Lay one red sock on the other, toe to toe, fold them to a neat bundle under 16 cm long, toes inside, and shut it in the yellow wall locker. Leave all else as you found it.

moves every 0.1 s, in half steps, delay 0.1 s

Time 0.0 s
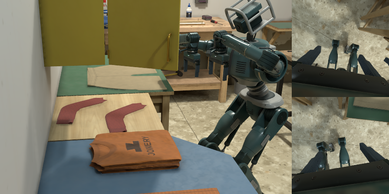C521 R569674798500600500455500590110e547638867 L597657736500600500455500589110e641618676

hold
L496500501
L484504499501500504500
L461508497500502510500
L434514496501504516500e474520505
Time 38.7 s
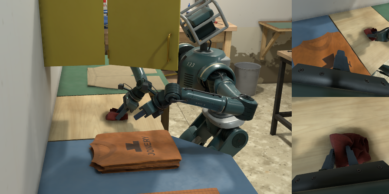C521 R464697693438578507490484598028e484629759 L490661613435564541553500585000e598645599

R496510521500500498490
R497508517500500498490
R500510508500500498490
R499510504502500498491
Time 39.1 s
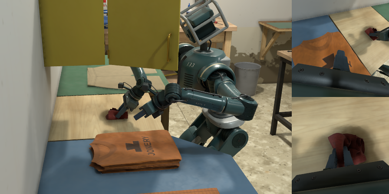C521 R464697696438578505489485598018e483629762 L490661613435564541553500585000e598645599

R499510504502500498492
R499510504502500498493
R499510504500502498493
hold
R499510504502500498500
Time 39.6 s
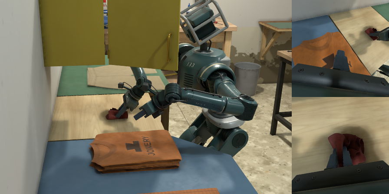C521 R464697696438578505489485598014e483628762 L490661613435564541553500585000e598645599

hold
hold
hold
hold
R501484506
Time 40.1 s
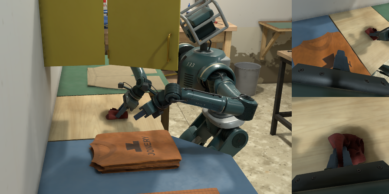C521 R464697696438578505489485598014e483628762 L490661613435564541553500585000e598645599

R506456509
R510434510
R514426510
R515422513
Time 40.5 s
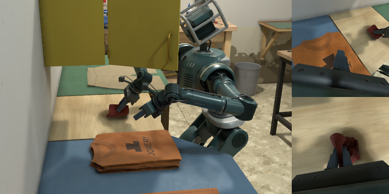C521 R466687698439579506489485598014e483624765 L489661613435564541553500585000e598646599

R516420517
R517416523498500502500
R516414532497500505500
R516410542497500507500
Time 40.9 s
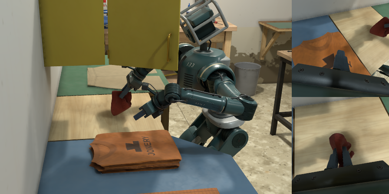C521 R469670702438578505489486598014e485615770 L489661613435564541553500585000e598645599

R515408548496500509500
R514410552494498509500
R513418548496498509500
R508448531497500507500
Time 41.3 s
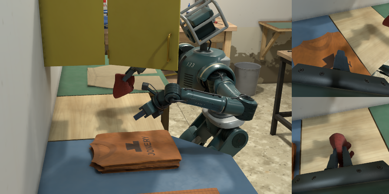C521 R472651712434575501488489599014e488605782 L489661613435564541553500585000e598645599

R504480511
hold
hold
hold
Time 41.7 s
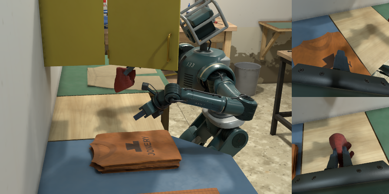C521 R473646714432573500489489599014e490602786 L489661613435564541553500585000e598645599

hold
hold
hold
hold
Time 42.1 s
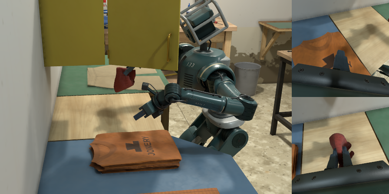C521 R473647714432573500489489599014e490602786 L489661613435564541553500585000e598645599

hold
hold
hold
hold
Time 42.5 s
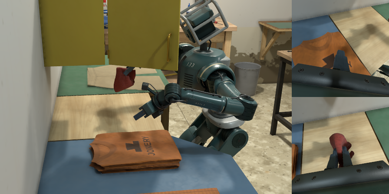C521 R473647714432573500489489599014e490602786 L489661613435564541553500585000e598645599

hold
hold
hold
R496454503495498507500
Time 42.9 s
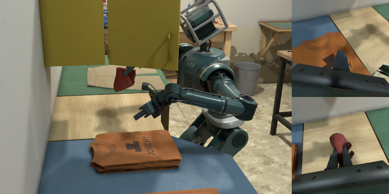C521 R473647714432573500489489599014e490602786 L489661613435564541553500585000e598645599

R495410507492498514500
R494386511489498518500
R492388514491498518500e541452535
R491388516491498516500e548448540
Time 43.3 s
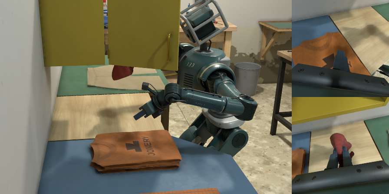C521 R472629716425566495488494599014e494598790 L489661613435564541553500585000e598645599

R491390518492498512500e542460537
R488398521492498510500e528476531
R486404523493498507500
R486414523495498507500
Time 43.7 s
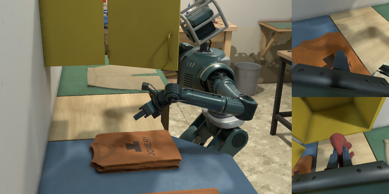C521 R470607720420560491487498599014e502589797 L489661613435564541553500585000e598645599

R484422523497498505500
R467432519498498500500
R447440510499500496500
R422456498499500492500
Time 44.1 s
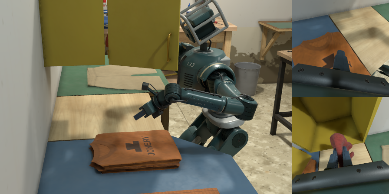C521 R465590725420559488485500599014e505587801 L489661613435564541553500585000e598645599

R406468489500500492500
R400484486502500489500
R399498484502500489500
R401510484502500487500
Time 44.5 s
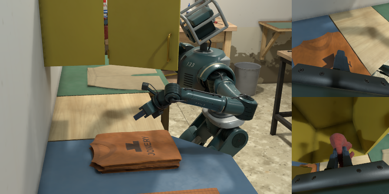C521 R446585723425565489485500599014e502588793 L489661613435564541553500585000e598645599

R408516485502500487500
R428524483500500492500
R450532481
R472548479500500500500
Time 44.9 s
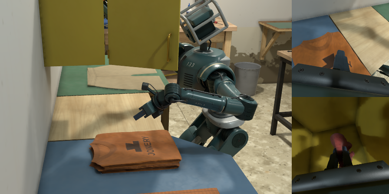C521 R428589721430571490485500599014e498592781 L489661613435564541553500585000e598645599

R487562474
R498564468
R505556462
R508546458
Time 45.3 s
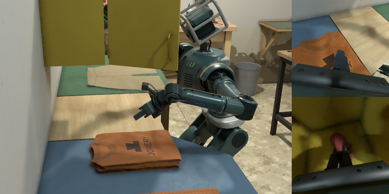C521 R426601715430571490486499599014e494597780 L489661613435564541553500585000e598645599

R508538456
R508534456
R509528460498500498500
R507522462
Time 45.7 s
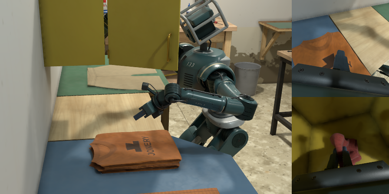C521 R427609706430571490486499599014e493599776 L489661613435564541553500585000e598645599

R505516464
R504510477
hold
hold
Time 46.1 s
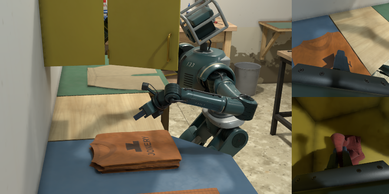C521 R428612700430571490486500599014e493601770 L489661613435564541553500585000e598645599

hold
hold
R500500500500500500510
R500500498
R499498496500500500519
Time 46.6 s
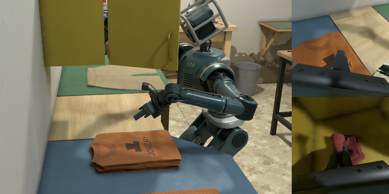C521 R428612700430571490485500599021e493601770 L489661613435564541553500585000e598645599

R501498494
R501496496500500500512
R502494498
R504486497
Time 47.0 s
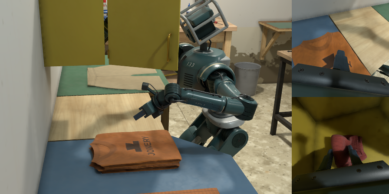C521 R428612699430571490485500599044e493601769 L489661613435564541553500585000e598645599

R515464501
R525442505
R535448514500500502500
R545470520
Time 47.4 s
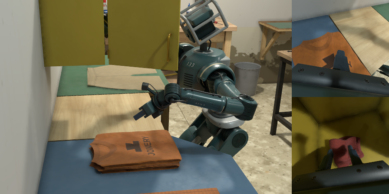C521 R431605699430571489485500599044e496598767 L489661613435564541553500585000e598645599

R561486531499500504500
R577490538499500506500
R588494544500500508500
R592496546500500508500
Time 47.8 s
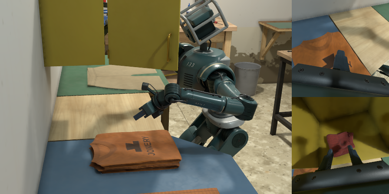C521 R443600705428568489485500599044e498593778 L489661613435564541553500585000e598645599

R595498549498502509500e523478565
R590498546498502509500e525478556
R557500530
R520500510
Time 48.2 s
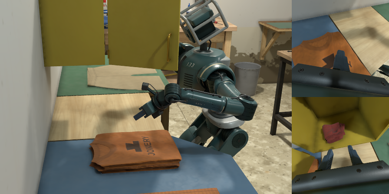C521 R463599714423563489486500599044e502589791 L489661613435564541553500585000e598645599

hold
hold
hold
R497518537502500498503 L496454511505512503500
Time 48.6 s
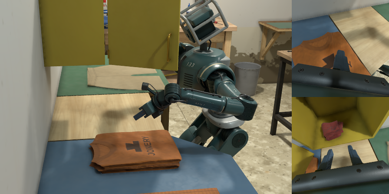C521 R465599715423563489486500599044e502588793 L489661613435564541553500585000e598645599

R493536573501500496505 L492408524512526508500
R491544593501500494500 L488382535514534512500e435498492
R493544591500500492503 L490384534514534512500
R494544589502500491500 L492386534514534512500
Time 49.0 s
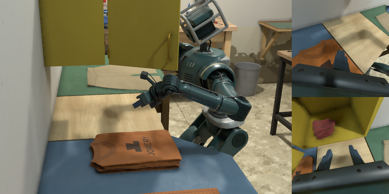C521 R464605728425565489486500599049e501592805 L488645617439558554565498576000e589646598

R492546589502500491503 L493386538514534512500
R492544589501500494500 L494386542514532510500e421470511
R492542589501500494500 L494388544514532510500e419458515
R495542591503500493500 L494390546514530512500e423460521
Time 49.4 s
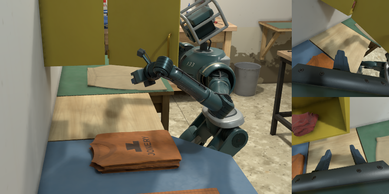C521 R463614746428569489485500599055e501602823 L487622624451547573582496557000e572642599

R492544589502502491505 L493396550514530512500e426458526
R492546589500502492500 L496406554514526510500
R494542589501500494503 L496416556512522508500
R494542589501500494500 L498434555509516506500
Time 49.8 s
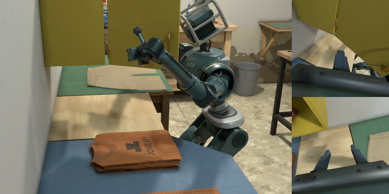C521 R462624765432572490486500599060e507615839 L487599635465537586593498538000e557633605

R492542589503500493503 L499450557505512505500
R492542589503500493500 L499470557503508504500
R495540582501500494500 L501484561502504502500
R498526551 L510496565e513508491
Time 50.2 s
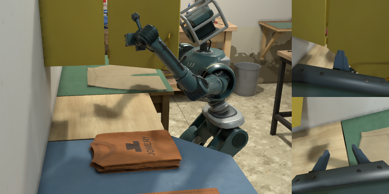C521 R461633784435575490485500599066e516629851 L487588647473532591596500528000e550628609

R499510518 L520498572502496502500e522512486
R500500500502502500500 L525500577500492502500e524514485
L521500579500490500500e519508490
L512500583500484500500e517500493
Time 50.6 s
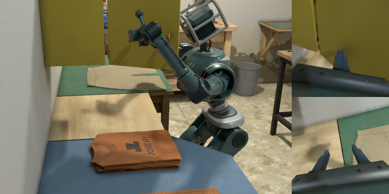C521 R461636790436576490485500599066e521633855 L491588662471531591595500530000e553631607

L504498587500478500500e515492495
L493498583500476500500
R500500500 L482500579500476500500
L470500579500476500500
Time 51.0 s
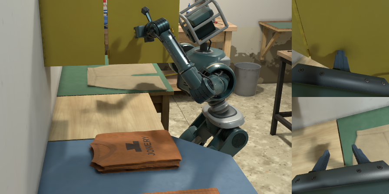C521 R461636790436577491486500599066e521633855 L492588679458531585590500544000e556629606

L460498577500474502500
L450498571500472502500e478456524
L443500564500468500500e477448531
L437500553500468500500e474448535
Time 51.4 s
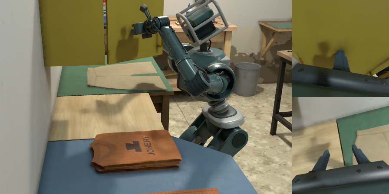C521 R461636791436577491486500599066e521633855 L485588695443531576580500560000e551622610

L433500543500468500500
L431500531500470500500
L433500523500472500500
L439500512500476500500
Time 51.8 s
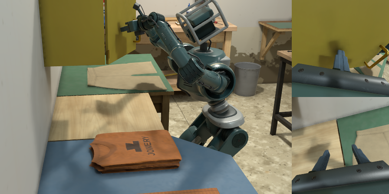C521 R461636791436577491486500599066e521633855 L471588706427531561565500576000e545612618

L446500506500478500500
L455500500502484500500
L463500499500488500500e492486520
L471500497500492500500
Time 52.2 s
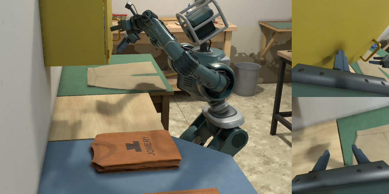C521 R461636791436577491486500599066e521633855 L460588708419531550552500585000e541607625

L481498497500494502500
L489500498
hold
hold
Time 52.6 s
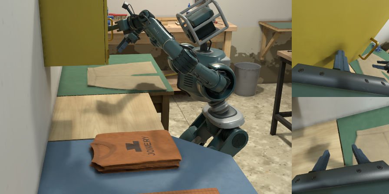C521 R461636791436576491486500599066e520633855 L456588708417531546549500587000e540606627

hold
hold
R496502501
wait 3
L531498492500498500510
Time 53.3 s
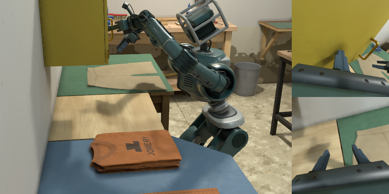C521 R461636791436576491486500599066e520633855 L456588708417531546549500587000e540606627

L566500483500498500523
L582506470500500498500
L573516464497500494525
L561532458494500489500e549514460
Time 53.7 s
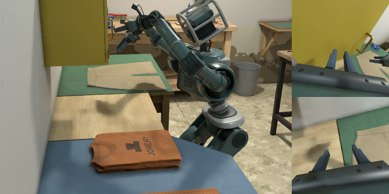C521 R461636791436577491486500599066e520633855 L469589703417532545548500588025e546607621

L559546454493500485522e549518460
L557562448490498481500e548524462
L551576448489496476520e544528465
L545584447487496472500e539528470
